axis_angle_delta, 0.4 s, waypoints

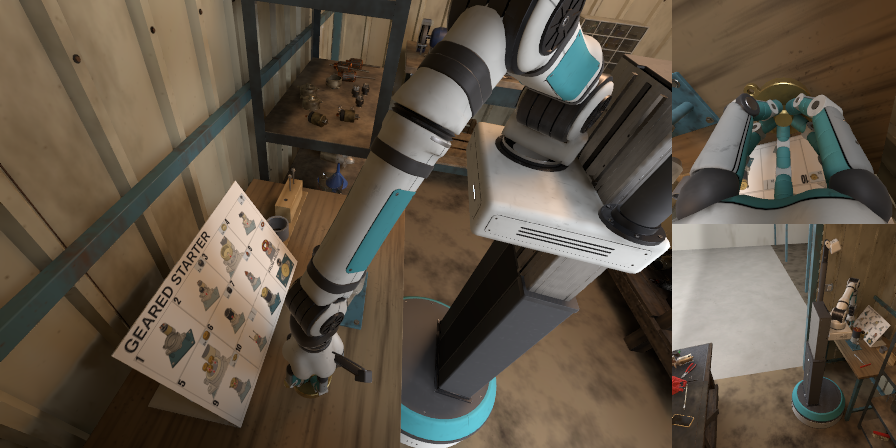R 383 438 861, 0 0 -100, 93 37 0, 17, tips 0 -17 146, 16 -5 146, 9 13 146, -10 13 146, -16 -4 146. Camera 325 665 1498, 14 -70 -70, -96 -27 8

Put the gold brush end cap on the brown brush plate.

position: -0.2 -4.2 8.6; rotation: -0.02 0.00 1.00 15.9; gripper: 1.8; thumb: 0.0 2.8 -1.9; index: -3.6 1.1 -3.0; middle: -2.1 -3.0 -3.0; ring: 2.2 -2.9 -3.0; little: 3.6 1.0 -3.0
